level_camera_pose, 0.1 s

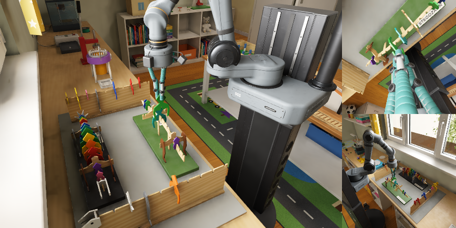R -43 456 806, 1 100 -1, -44 1 90, 8. Base. Camera 710, 0 56 83, 100 0 0
R489614452501600499456501590008 B500500500

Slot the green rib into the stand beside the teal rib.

R489621451500600499456501590000
